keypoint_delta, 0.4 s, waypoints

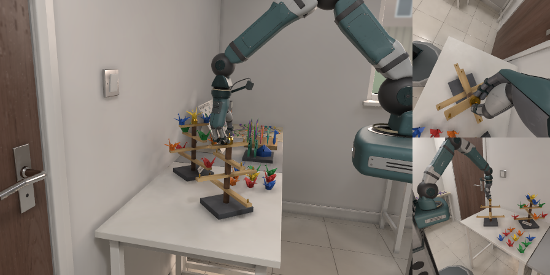R 79 242 1034, 35 80 48, -51 59 -62, 18, tips 15 29 125, 24 61 125, 6 64 125. Base. Camera 506, 1 23 97, 100 -3 0

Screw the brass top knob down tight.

R476495560542522372545500419t501511497i500497499m500495499 B500500500
